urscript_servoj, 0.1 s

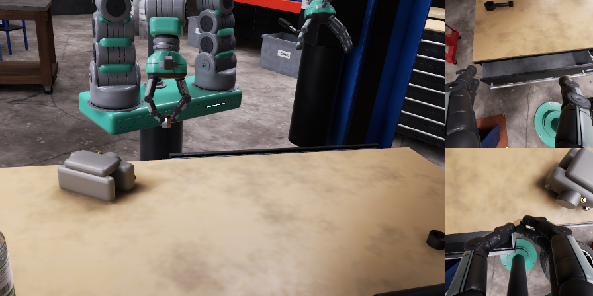R joints 18 1 -18 30 44 15 79, 521 -321 994, 28 -15 -95, -46 -89 1, 11, tips 0 -14 145, 12 14 146, -12 13 146. L joints 13 -3 18 31 -8 12 42, 532 219 1119, 58 -37 -72, -57 -82 -4, 126, tips 0 75 145, 12 -74 147, -12 -74 147. Camera 1278 -824 1350, -67 61 -43, 64 76 8
servoj([0.3158, 0.0095, -0.3110, 0.5231, 0.7642, 0.2679, 1.3708]) # right
rq_move(233) # right
set_thumb([0.000, -0.014, 0.145]) # right
set_index([0.012, 0.014, 0.146]) # right
set_middle([-0.012, 0.013, 0.146]) # right
servoj([0.2297, -0.0545, 0.3212, 0.5411, -0.1311, 0.2044, 0.7292]) # left
rq_move(0) # left
set_thumb([0.000, 0.075, 0.145]) # left
set_index([0.012, -0.074, 0.147]) # left
set_middle([-0.012, -0.074, 0.147]) # left

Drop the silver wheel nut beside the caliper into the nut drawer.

servoj([0.1840, 0.0112, -0.3372, 0.5356, 0.8203, 0.2618, 1.4388]) # right
rq_move(255) # right
set_thumb([0.000, -0.004, 0.140]) # right
set_index([0.012, 0.004, 0.143]) # right
set_middle([-0.012, 0.005, 0.143]) # right
servoj([0.2313, -0.0545, 0.3228, 0.5414, -0.1320, 0.2041, 0.7277]) # left
